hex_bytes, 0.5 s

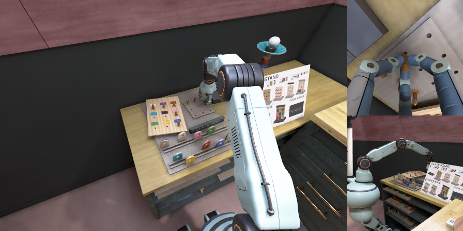R 201 637 688, 8 99 7, -74 11 -66, 7, tips 0 -11 146, 10 6 146, -10 6 146. Base. Camera 697, 0 75 66, 100 0 0

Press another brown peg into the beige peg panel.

609C166597847DE63FFFF800800800800800800800800800800800800
